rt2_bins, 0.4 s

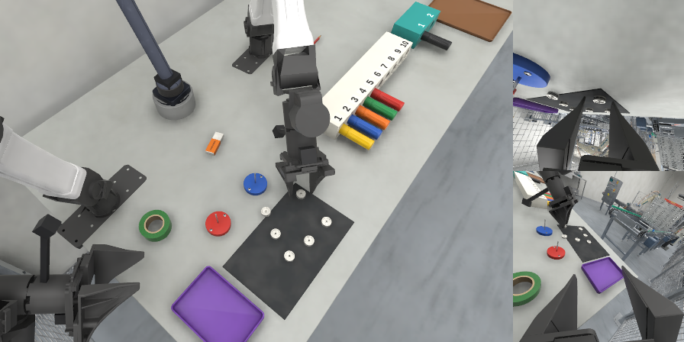R 272 -366 963, 74 61 -27, 64 -52 57, 75. L 397 -43 867, 46 -46 -76, 71 70 0, 43. Camera 522 -374 1492, -31 43 -85, 82 57 -1

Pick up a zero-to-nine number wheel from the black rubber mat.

0 128 128 128 128 128 128 0 128 128 128 128 128 128 200
